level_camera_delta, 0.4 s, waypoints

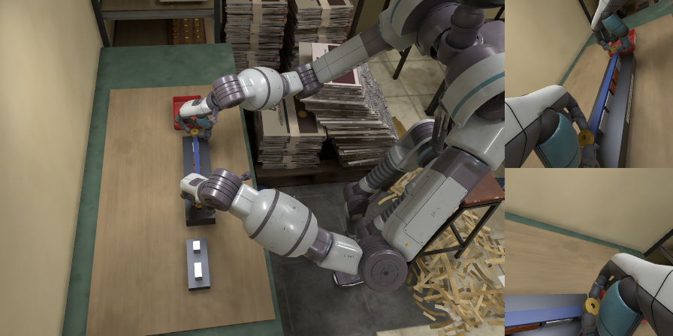R -135 1039 925, 0 100 -2, -91 0 42, 13, tips 24 34 134, 26 80 136, 9 54 93. L -98 1040 639, 0 100 -1, 74 -1 -67, 12, tips 24 -34 133, 26 -80 135, 9 -54 92. Camera 1126, 5 80 60, 100 -6 0

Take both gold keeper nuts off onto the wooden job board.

R500500500502506499487t502518492i503481491m500500496 L498499502502506500488t501485494i502515493m500501496
